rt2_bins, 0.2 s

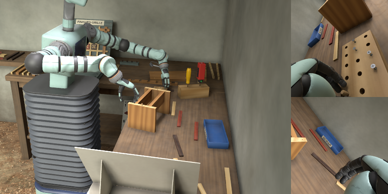R 465 -406 250, 1 1 -100, 99 17 1, 44, tips 13 11 104, 17 67 106, 4 68 105. L 575 272 53, 0 -1 -100, -50 87 -1, 18, tips 13 -24 105, 18 -54 105, 3 -55 105. Base. Camera 744 -1772 893, -13 90 -41, 99 15 2

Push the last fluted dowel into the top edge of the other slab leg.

0 128 128 128 128 128 128 114 128 128 128 128 128 128 128 128 128 128 128 127 128 128 128 212 127 125 128 128 131 129 128 130 128 128 128 128
